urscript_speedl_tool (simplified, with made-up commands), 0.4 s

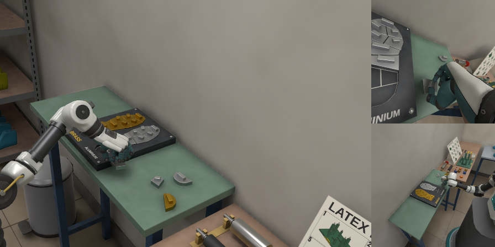R -167 785 1076, 7 100 0, 100 -7 6, 7, tips 18 30 107, 18 60 108, 7 44 68, -10 40 61, -21 40 55. Base. Camera 829, 3 50 86, 100 -7 0

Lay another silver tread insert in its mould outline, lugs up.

speedl(in_tool([0.048, -0.010, -0.046, 0.00, 0.04, -0.63]), a=5)
rq_move(255)
set_thumb([0.000, 0.000, 0.000])
set_index([0.000, 0.000, 0.000])
set_middle([0.000, 0.000, -0.011])
set_ring([0.000, 0.001, -0.004])
set_little([-0.002, -0.001, -0.006])
set_base([0.000, 0.000, 0.000])
